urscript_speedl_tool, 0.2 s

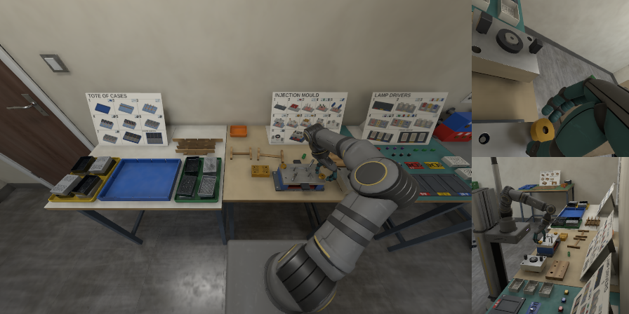R 389 577 412, 0 100 1, 73 0 -68, 35, tips 13 16 104, 20 63 105, 6 63 105. Base. Head 0 48. Camera 675, 0 74 67, 100 0 0

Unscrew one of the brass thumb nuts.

speedl(in_tool([0.000, 0.000, -0.004, 0.02, 0.01, 2.21]), a=5)
rq_move(145)
set_thumb([0.000, 0.000, 0.000])
set_index([0.000, 0.000, 0.000])
set_middle([0.000, 0.000, 0.000])
set_base([0.000, 0.000, 0.00])
set_head([0.00, 0.00])
